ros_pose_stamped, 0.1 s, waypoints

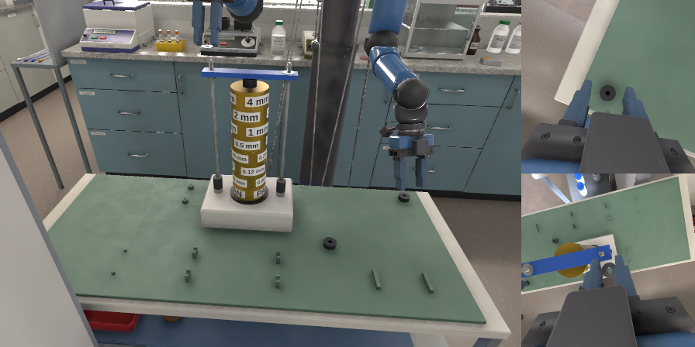R 668 -5 407, 40 17 -90, 41 -91 1, 21. L 406 412 65, 32 28 -91, 66 -75 0, 48. Base. Camera 1199 414 547, -73 -40 -56, -50 87 2
right_pose: {position: {x: 0.6684, y: -0.0054, z: 0.4073}, orientation: {x: -0.954, y: -0.203, z: -0.217, w: 0.043}}
right_gripper: {position: 0.0210}
left_pose: {position: {x: 0.4056, y: 0.4124, z: 0.0649}, orientation: {x: -0.914, y: -0.344, z: -0.202, w: 0.077}}
left_gripper: {position: 0.0479}
base: {forward: 0.0000, left: 0.0000, turn_left: 0.000}

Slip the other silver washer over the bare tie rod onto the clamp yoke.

right_pose: {position: {x: 0.6860, y: 0.0162, z: 0.4073}, orientation: {x: -0.951, y: -0.220, z: -0.212, w: 0.049}}
right_gripper: {position: 0.0005}
left_pose: {position: {x: 0.4053, y: 0.4128, z: 0.0658}, orientation: {x: -0.914, y: -0.344, z: -0.202, w: 0.077}}
base: {forward: -0.0001, left: -0.0003, turn_left: 0.000}
